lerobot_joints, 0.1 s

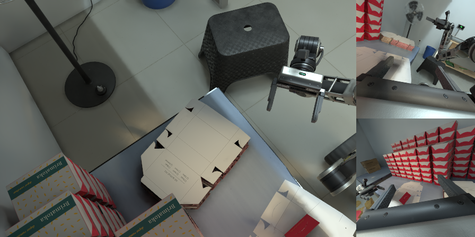R joints 9 46 59 130 -74 84 -9, 334 -342 841, 80 59 -9, 60 -80 2, 110. L joints 7 58 -18 137 119 -36 133, 316 64 672, 17 -98 -7, -97 -18 14, 110. Torso joints 22. Camera 725 -189 1636, -15 -37 -92, -82 56 -10
{"right_j1.pos": 8.7, "right_j2.pos": 45.6, "right_j3.pos": 59.2, "right_j4.pos": 130.2, "right_j5.pos": -74.4, "right_j6.pos": 83.5, "right_j7.pos": -9.3, "right_grip.pos": 100, "left_j1.pos": 6.8, "left_j2.pos": 58.1, "left_j3.pos": -18.4, "left_j4.pos": 137.3, "left_j5.pos": 118.6, "left_j6.pos": -35.8, "left_j7.pos": 133.4, "left_grip.pos": 100, "t1.pos": 21.6}

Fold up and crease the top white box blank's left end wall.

{"right_j1.pos": 11.4, "right_j2.pos": 47.7, "right_j3.pos": 52.9, "right_j4.pos": 127.2, "right_j5.pos": -76.4, "right_j6.pos": 82.8, "right_j7.pos": -8.7, "right_grip.pos": 100, "left_j1.pos": 6.9, "left_j2.pos": 58.2, "left_j3.pos": -18.4, "left_j4.pos": 137.4, "left_j5.pos": 118.6, "left_j6.pos": -35.8, "left_j7.pos": 133.6, "left_grip.pos": 100, "t1.pos": 20.6}
